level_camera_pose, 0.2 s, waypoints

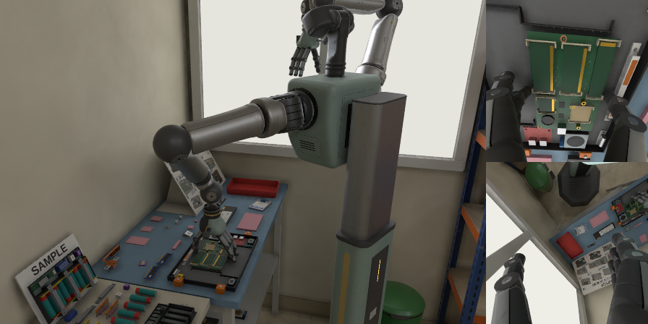R 255 186 1605, 0 100 0, -70 0 -71, 126, tips 0 -75 145, 23 74 147, 0 74 147, -23 74 147. L -104 769 1213, 0 100 1, -97 0 26, 109, tips 0 66 145, 23 -83 143, 0 -61 147, -23 -78 145. Base. Camera 790, 0 34 94, 100 0 0
R564546651500600500430500429126t500500500i500500500m500500500r500500500 L474692553500600501403500526109t500500500i500500500m500500500r500500500 B500500500

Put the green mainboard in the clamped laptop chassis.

L474692553500600501404500527114t500502500i500496498m500498500r500495498
